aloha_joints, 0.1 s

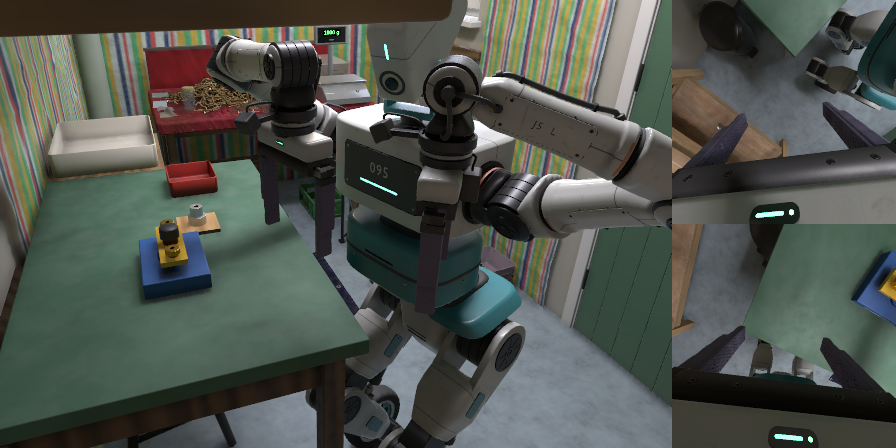R joints 127 4 -91 81 -53 97 -101, 371 44 167, 0 0 -100, 0 -100 0, 128. L joints 149 61 -109 118 131 -107 2, 302 268 168, 0 0 -100, -83 -55 0, 128. Torso joints 214. Base. Camera 798 654 561, -57 -68 -46, -77 64 1
[2.603, 1.064, -1.894, 2.062, 2.285, -1.863, 0.037, 1.00, 2.219, 0.072, -1.584, 1.413, -0.934, 1.696, -1.762, 1.00, 0.214, 0.000, 0.000, 0.000]

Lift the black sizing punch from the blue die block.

[2.605, 1.068, -1.893, 2.065, 2.284, -1.863, 0.038, 1.00, 2.220, 0.071, -1.584, 1.412, -0.934, 1.698, -1.762, 1.00, 0.214, 0.009, -0.001, -0.109]
